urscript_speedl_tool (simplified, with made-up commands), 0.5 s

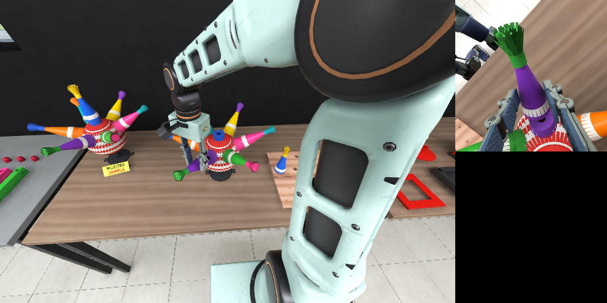R -107 430 374, -3 100 -3, -90 -1 44, 42. Base. Camera 661, 0 71 70, 100 0 0

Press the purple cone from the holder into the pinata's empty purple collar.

speedl(in_tool([-0.039, 0.002, 0.016, 0.02, -0.01, 0.02]), a=5)
rq_move(180)
set_base([0.000, 0.000, 0.000])
